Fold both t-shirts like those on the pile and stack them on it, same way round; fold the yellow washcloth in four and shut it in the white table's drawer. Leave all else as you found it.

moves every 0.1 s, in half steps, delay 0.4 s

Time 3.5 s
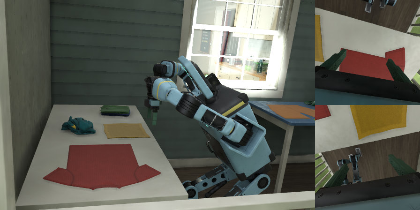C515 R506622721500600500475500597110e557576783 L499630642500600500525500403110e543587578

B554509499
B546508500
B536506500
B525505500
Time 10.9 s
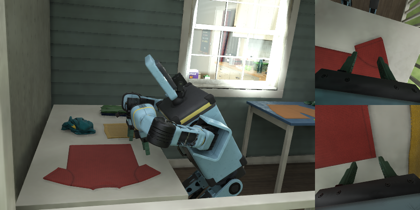C515 R472668665497600499475500597053e465626742 L501657594523597506525500403050e512601518

R502510500 L520534491
L506512496
hold
hold
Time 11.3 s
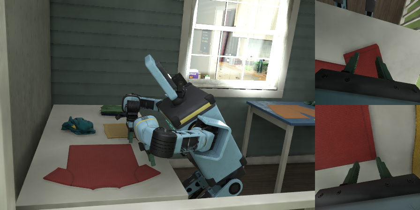C515 R472672665497600498475501597045e466629742 L508670591528596507525500403045e515609513

R500512498 L500512502
R500526498 L500524504
R500532498 L500528504
R500530500 L500526504e494508502
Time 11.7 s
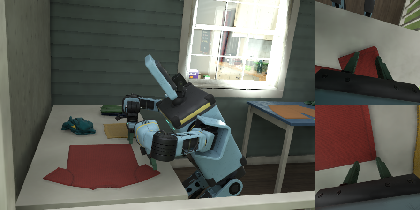C515 R472673665497600498475501597045e466629742 L510673590528596507525500403045e516612512

R500522500 L500520502e496504502
R500514500 L500514500
R500510500 L500512500
R500514500 L500514500
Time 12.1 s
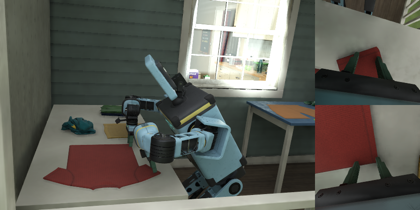C515 R472678665497600498475501597045e466632742 L510678591529596507525500403045e515614512

hold
R500514500500500498500
hold
hold
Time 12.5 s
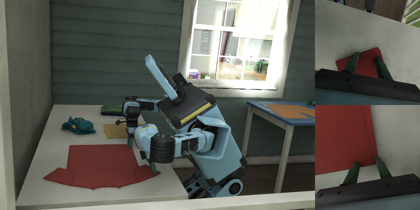C515 R472680665496600499475500597045e466633742 L510679591528596508525500403045e514615513

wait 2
R500510498498500498496 L500510500500500498495
R500506498498500498490 L500506500500500498490
R502506496
R502506494500500498492 L502506500498500500492
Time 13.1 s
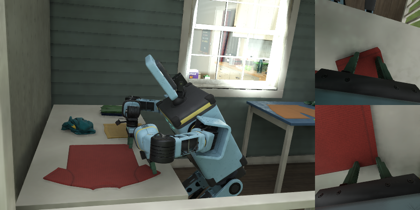C515 R472680665496600499475500597045e466633742 L510679591528596508525500403045e514615513

R502506494
R502506494498500498495 L502506498500500500495
R502506494
R504506494500500500493 L500506498500500500493
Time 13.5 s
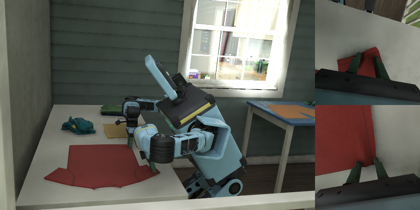C515 R472680665496600499475500597035e466633742 L510679591529596508525500403036e514615513

R504506492
R502506494500500498494 L500506498500500498494
R502506494
R502506494498500500497 L500506500498500500496
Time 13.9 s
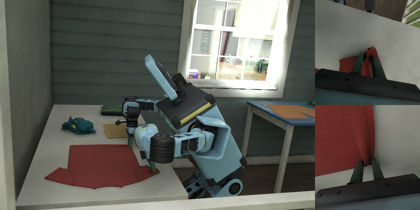C515 R472680664496600499475500597023e465634741 L510679591528596508525500403023e514615513

R502506494
R502506494500500498495 L502506498500500500495
R502506494
R502506494
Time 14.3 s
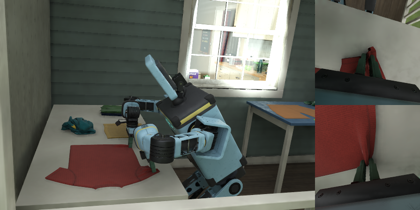C515 R472680663497600499475500597011e464634739 L510679591528596508525500403011e514615513

hold
hold
hold
R496498498500500496500 L490490497500500498500
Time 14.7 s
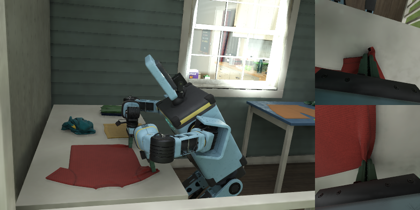C515 R473680661497600499475500597003e464634738 L510679591528596508526500403003e514615513

R490492497502500494500 L478472493500500496500
R486486497502500492500 L469460492
R486480497504500492500 L465456490502500496500
R484478497504500492500 L463454490502500496500
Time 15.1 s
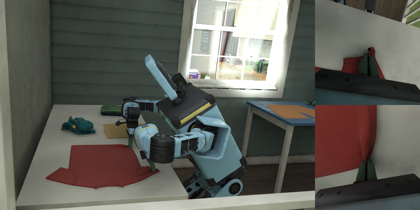C515 R473680661497600499475500597003e463634738 L510679591528596508525500403003e514615513

R484478495503500490500 L461452490500500496500
R482480495503500490500 L459452490500500496500e495476510
R482480495501500490500 L457454490502500496500e495478510
R480480495501500488500 L455456489502500496500e493480512
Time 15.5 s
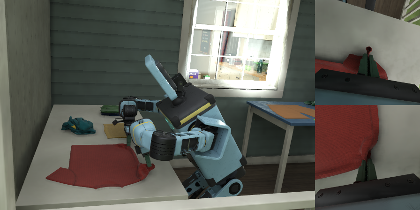C515 R470677660503600501475500597003e463633737 L503671589531595508526500403003e515612513

R480482495503500488500 L453460487502500496500
R480484495505500488500 L451466487502500496500
R480486495503500488500e493488484 L449470487502500496500
R478490495503500488500e493486486 L449478487500500494500
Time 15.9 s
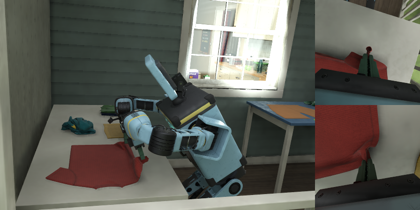C515 R466672659511599502475501597003e461631735 L494660587534594509526500403003e514608514

R478492495503500488500e493484484 L449486487500502494500
R478496495503500486500e493488484 L449498487502500496500
R478500495503500486500e493488482 L449504487502500496500
R480504493503500488500e493490482 L449514487502500496500
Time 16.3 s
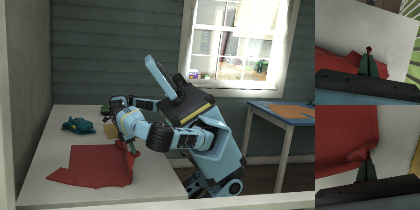C515 R461669658520598505475501597003e460629732 L483653584537592510526500403003e512605517

R478506495503500488500e493492480 L449520487500500496500
R478510495503500488500e493494478 L451528487500500496500
R480512495503500488500e493494478 L451534489502500496500
R482514495503500490500e493496478 L453540489502500496500
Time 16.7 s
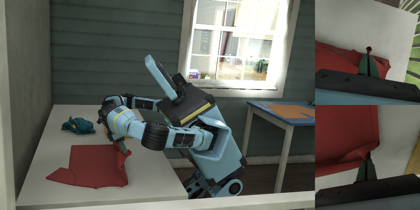C515 R457668657530595507475501597003e458626728 L472652582541591511525500403003e507606522

R482516495503500490500e495498482 L455542489500500496500
R482516495503500490500e495496480 L457542488500500496500
R482516497503500490500e495498480 L461544490
R484516497501500490500e495504482 L463544490502500498500
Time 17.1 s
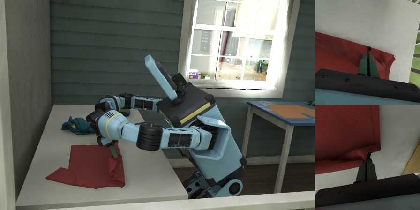C515 R452670656539592510475500597003e457625724 L461659579544589512525500403003e502610528

R486516497502500492500 L465542492502500498500
R486514497502500492500 L470538494500500496500
R488512497502498494500e495498478 L474532494
R494508498502500496500 L484520495
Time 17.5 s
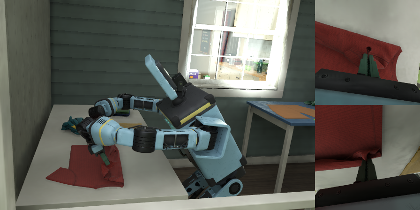C515 R448674655546588512475500597003e455624720 L452668577546588512525500403003e496615534

hold
hold
hold
hold
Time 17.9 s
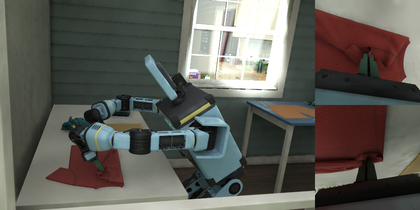C515 R445676654551585513475501597003e455626716 L446676576549586512525500403003e492621541

R502496502502498498500 L504492500502500498500
R508490504e500486500 L508482502502500496500
R512486505502500496500e500478502 L512478503502500496500
R514486505502500494500e500482502 L516478505502500494500
R514488505502500492500e500492502 L518482505502500492500
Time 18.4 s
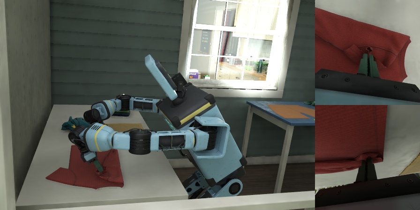C515 R445676654551585513475501597003e454625715 L446676575548587512525500403003e492621542

R514490505502500492500e500496504 L518486505502500492500e506484496
R514492507502500492500 L518494505502500494500e504486494
R516496507502500492500 L518502505502500494500e504492494
R516502505502500492500 L518510505504500492500
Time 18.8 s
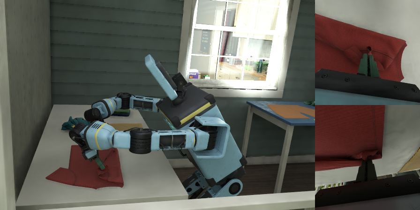C515 R448674655554583514475500597003e455622716 L448672576551585513525500403003e492620541

R514504503502500494500 L516514503502500492500
R512506503502500494500 L514516503502500494500
R510506505502500496500 L512514503502500496500
R506504504502500498500 L506508502
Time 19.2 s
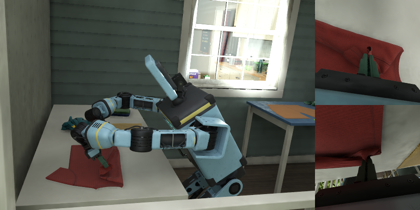C515 R451672657559580515475501597003e455622717 L452670577555582514525500403003e493618540

L502504500
hold
hold
hold
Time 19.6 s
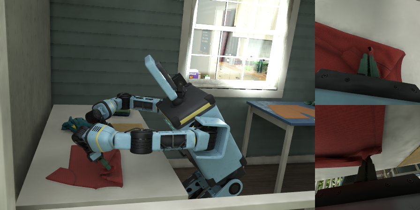C515 R454673657562577515475501597003e455623717 L456673578559579515525500403003e493620539

R506496502504508508500 L514480503492490504500
R512490505509518518500 L527462508484480509500
R516486507511524523500 L533452510481476511500
R516488505509524524500 L533454510481476511500
R512490505509524522500 L531454508483476511500e530450470
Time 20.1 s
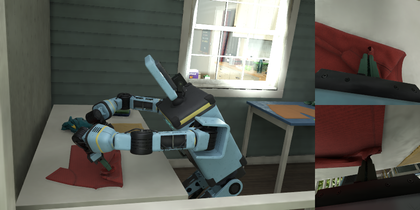C515 R454674658562577516475500597003e455623717 L456674578559579515525500403003e493620538

R512488505511524519500 L533456508483476511500
R514492505509526520500 L537466510483474511500
R516496505507528520500 L539478510485472513500
R516498505505530522500 L539484510485470515500
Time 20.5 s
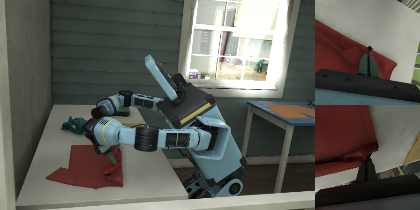C515 R457671659552584512491491599003e457619723 L462665580551585513540490409003e499612530

R514498503505530522500 L539484512485470515500
R514498503507530520500e511480517 L539484512485470515500
R514498505507530520500e511478515 L539482510485470515500
R514498505507530520500e511480515 L541482510485470515500e533462488
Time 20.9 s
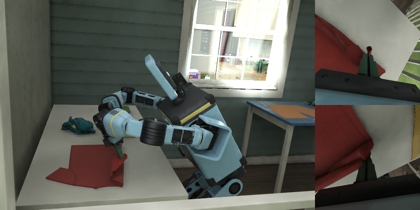C515 R460670660541591509512485598003e459615729 L470658582540591511558484420003e506603524

R514498505505528518500e509484514 L539484508487472513500e527472490
R508498504503518512500 L522490505492482508500e516486493
Le504498498
hold
